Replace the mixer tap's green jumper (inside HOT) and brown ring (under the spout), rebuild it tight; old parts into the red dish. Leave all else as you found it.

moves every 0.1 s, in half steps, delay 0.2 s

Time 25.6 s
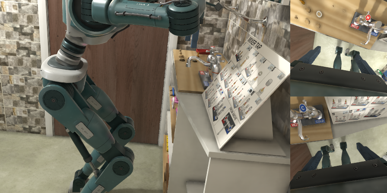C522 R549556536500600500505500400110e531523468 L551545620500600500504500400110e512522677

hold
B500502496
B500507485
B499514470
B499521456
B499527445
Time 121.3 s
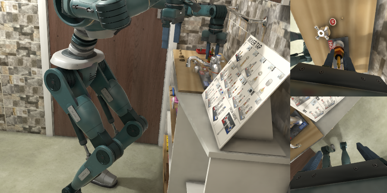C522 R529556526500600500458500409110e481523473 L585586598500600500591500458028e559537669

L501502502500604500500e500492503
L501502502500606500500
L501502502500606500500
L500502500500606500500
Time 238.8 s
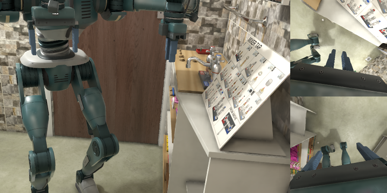C522 R438556473500600500413500451110e369523458 L527564503501600499533499406021e548526574

L453558568502506496500
L457568573503506495500
L464574572503506495500
L473580570502506496500
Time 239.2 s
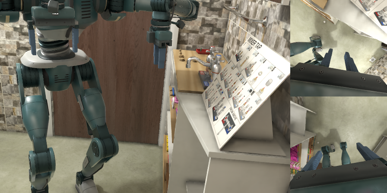C522 R438556473500600500413500451110e369523458 L518575516505600500528499404043e549529581

L483584570502506496500
L490588569502508496500
L493590566502508496500e496514551
L499592564502506493500
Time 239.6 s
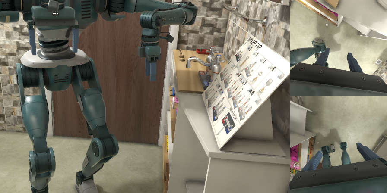C522 R438556473500600500413500451110e369523458 L513592531509600501524499403057e550535592

L503592563502506493500
L506592560502506496500
L509594558502506496500
L512596555500508494500
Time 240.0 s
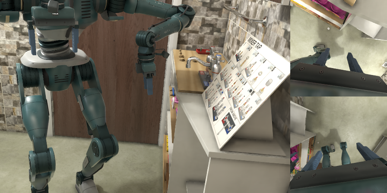C522 R438556473500600500413500451110e369523458 L513612545513599502519500402057e549539602

L515596555500508494500
L517594554500506494500
L515596552500506494500
L516596550500506494500e493526498
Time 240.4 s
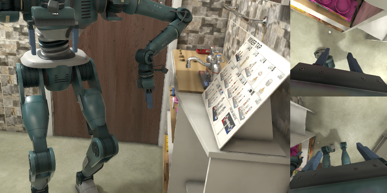C522 R438556473500600500413500451110e369523458 L516633556517599502514500401057e546543609

L519598550500506494500e494528492
L520598549500506494500
L520596549500508494500
L520596546500508494500
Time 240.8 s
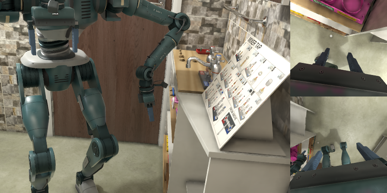C522 R438556473500600500413500451110e369523458 L519654567521598502509500400057e545548609

L521598543500506494500
L519600544500506494500e477552482
L521598543500506494500e473554481
L519600541500508494500
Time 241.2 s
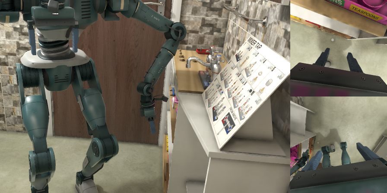C522 R438556473500600500413500451110e369523458 L524675577525597501504500400057e541558607

L519598539499508496500e453568500
L518598537499506496500e439572512
L518598537500506494500e426576515
L515580530500506494500e430566510
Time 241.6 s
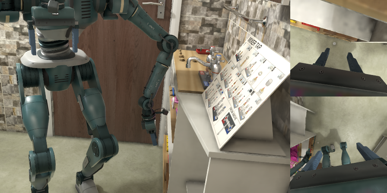C522 R438556473500600500413500451110e369523458 L528697585528596499499500400057e533572604

L511554525500506494500e441548505
L506528513e467524502
hold
hold
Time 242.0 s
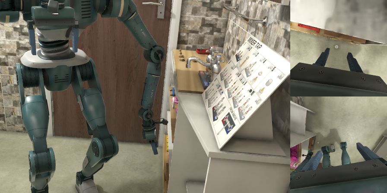C522 R438556473500600500413500451110e369523458 L530712591532595498495500400057e519586606

hold
hold
R500504500 L500504500
R500512500e500512500 L500512500e498512501
R500522500e500522500 L500522500e501522502
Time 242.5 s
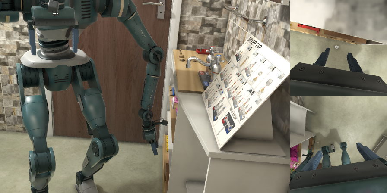C522 R438556473500600500413500451110e369523458 L530713591532595498495500400057e518587606

R500530500e500530500 L500528500e504530502
R500534500e500536500 L502534499e501536502
R500542500e500542500 L500544500e496544498
R500550500e500546500 L498552501e489550493
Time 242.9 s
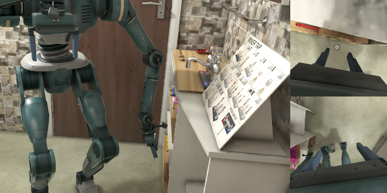C522 R438562473500600500413500451110e369527458 L531718591532595498495500400057e517591606

R500550500e498544501 L499548498e490548495
R500544500e500542500 L500542500e497542500
R500538500e500540500 L500538500e503540500
R500540500e500540500 L501540502e502540499
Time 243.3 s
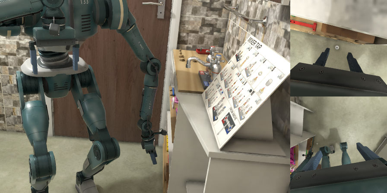C522 R438572473500600500413500451110e368537458 L530728591532595498495500400057e516601606

R500542500e500540500 L502542499e499542498
R500540500e500540500 L500540500e501540502
R499540498e500542500 L500540500e501542502
R499538498e500540500 L501540502e501540502
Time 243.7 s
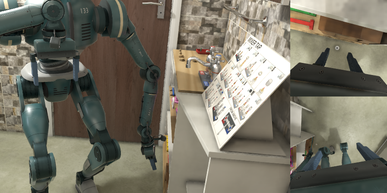C522 R438581473500600500413500451110e368546458 L530737591532595498495500400057e516610605

R500542500e500542500 L500542500e499542498
R500542500e500540500 L500542500e499542498
R500542500e500540500 L499540498e500542500
R500538500e500540500 L500538500e501540502
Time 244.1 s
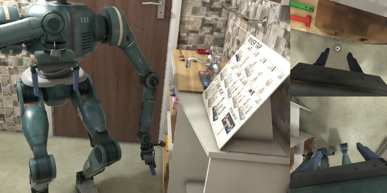C522 R438591473500600500413500451110e368557458 L531747591532595498495500400057e516621605

R500538500e502540499 L500538500e501540502
R500542500e500540500 L500542500e499542498
R500542500e500540500 L500542500e500542500
R500542500e500542500 L500542500e500542500
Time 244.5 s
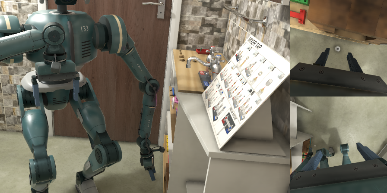C522 R438598473500600500413500451110e368563458 L530754591532595498495500400057e516627606

R500538500e502542499 L500540500e501540502
R500540500e500542500 L500540500e500540500
R500540500e500540500 L500540500e500540500
R500542500e500540500 L500540500e500540500
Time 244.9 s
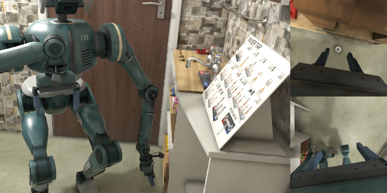C522 R438607473500600500413500451110e368572458 L530763591532595498495500400057e516636606

R500538500e500538500 L500538500e503540500
R500538500e500538500 L500538500e503540500
R500542500e500540500 L500542500e500542500
R500542500e500542500 L500542500e500542500
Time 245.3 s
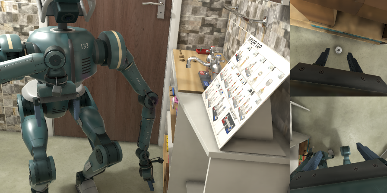C522 R438615473500600500413500451110e368581458 L531772591532595498495500400057e516645606

R500540500e500542500 L500542500e500542500
R500538500e502540499 L500538500e504538502
R500534500e503538500 L500532500e510534505
R500522500e503528500 L501522502e511524507
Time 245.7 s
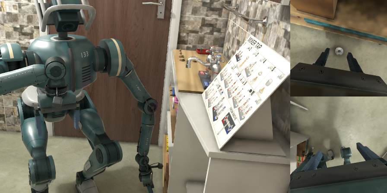C522 R438624473500600500413500451110e368589458 L531781591532595498495500400057e516653606

R500514500e502518499 L500514500e505516503
L499508498e500508500
hold
hold
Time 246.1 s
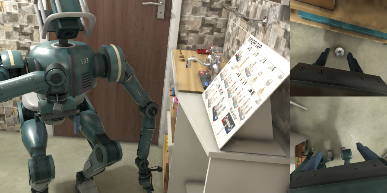C522 R438628473500600500413500451110e369596458 L530785591532595498495500400057e518659607

hold
L500512497500500494494
L499522493499500490500
L498528491498500488500
L503526495501500489500e449532486
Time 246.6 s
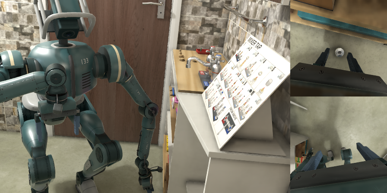C522 R438629473500600500413500451110e369596458 L531787591534594498495500400051e514662605

L500526497501500492500
L497524500
L498514501
hold
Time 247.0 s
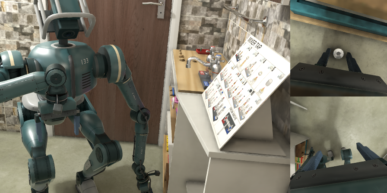C522 R438629473500600500413500451110e369596458 L531792590540591498495500400051e506667602

hold
L499500498500500500470
hold
hold
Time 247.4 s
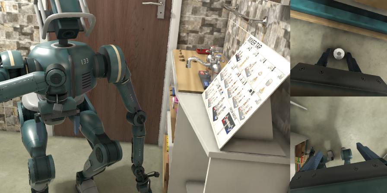C522 R438629473500600500413500451110e369596458 L531793590541591498495500400051e502669600

hold
hold
hold
hold
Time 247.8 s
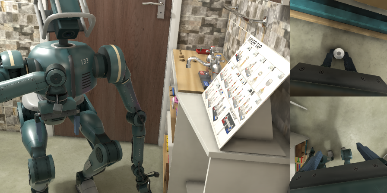C522 R438629473500600500413500451110e369596458 L530793590541591498495500400032e502669600

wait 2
R500494500e500490500 L500494500e494494500
R500484500e500482500 L500484500e494484500
R500474500e500474500 L501474502e497474500
R500468500e500468500 L500466500e499466498
R500460500e500460500 L500458500e501458502
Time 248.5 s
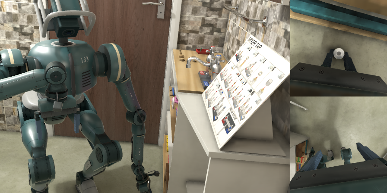C522 R438626473500600500413500451110e369594458 L530791590541591498495500400032e502667600

R500452500e500454500 L500452500e508452506
R500446500e503450500 L501446502e520446514
R500448500e503452500 L501448502e517448514
R500456500e502458499 L500454500e507454505
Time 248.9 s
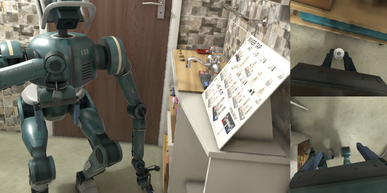C522 R438615473500600500413500451110e369583458 L531780590541591498495500400032e504656602

R500460500e500460500 L499458498e499460498
R500460500e500458500 L500458497e499458498
R500458500e500458500 L500458500e501458502
R500460500e500458500 L500460500e500460500
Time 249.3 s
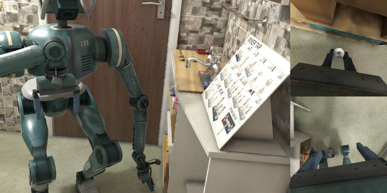C522 R438607473500600500413500451110e369576458 L531772590541591498495500400031e505648603

R500460500e500460500 L500460500e497460497
R500458500e500458500 L499458498e499458498
R500458500e500458500 L500458500e497458500
R500458500e500458500 L501458502e501458502
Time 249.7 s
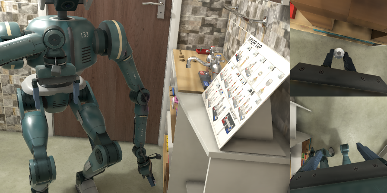C522 R438598473500600500413500451110e369567458 L531763590541591498495500400031e505640603

R500460500e500458500 L500458500e500458500
R500458500e500458500 L500456500e501456502
R500458500e500458500 L499458498e499458498
R500456500e500458500 L500458500e500458500
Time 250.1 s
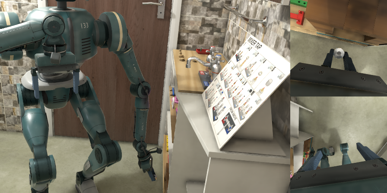C522 R438589473500600500413500451110e369558458 L531754590541591498495500400031e505630603

R500460500e500460500 L500460500e499460498
R500458500e500458500 L501458502e500458500
R500460500e500458500 L500458500e500458500
R500460500e500458500 L500458500e500458500
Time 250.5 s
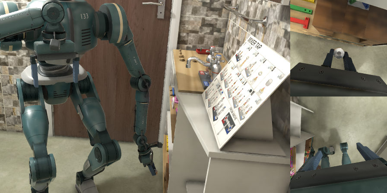C522 R438580473500600500413500451110e369549458 L531745590541591498495500400031e505621603

R500456500e500458500 L500456500e501456502
R500456500e500458500 L500456500e501456502
R500458500e500458500 L500458500e500458500
R500462500e500460500 L500460500e496460498
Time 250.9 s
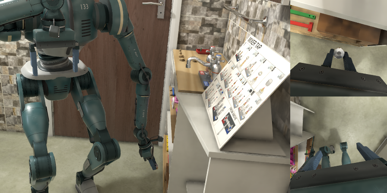C522 R438571473500600500413500451110e369540458 L531736590541591498495500400031e505612603

R500458500e500458500 L499458498e499458498
R500458500e500456500 L500458500e499458498
R500462500e498458501 L500462500e492462494
R500472500e497464500 L500470500e477470482
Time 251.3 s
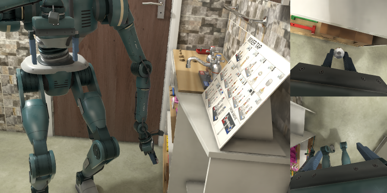C522 R438562473500600500413500451110e369531458 L530727590541591498495500400031e505603603

R500480500e497476500 L500480500e483480486
R500490500 L500488500e495490494
Le503498503
hold
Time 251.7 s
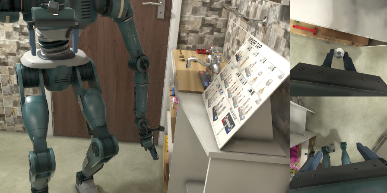C522 R438557473500600500413500451110e369524458 L531721590541591498495500400031e502597600

hold
hold
L498478491
L493454482
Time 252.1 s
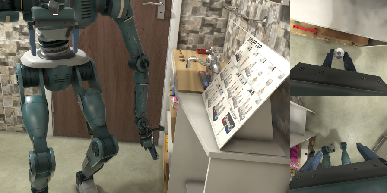C522 R438556473500600500413500451110e369523458 L530721590541591498495500400031e502596600

L489434475501512502500
L484422469501526504500e579440541
L482412463500534506500e580434532
L477410464501536507500
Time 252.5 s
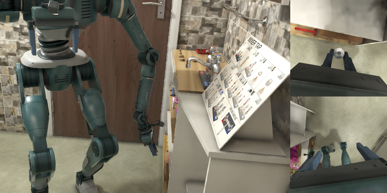C522 R438556473500600500413500451110e369523458 L528708585539592495486500401031e517586610

L476408463504538507500
L476408463504538507500
L478408461502538506500
L478410461502538506500
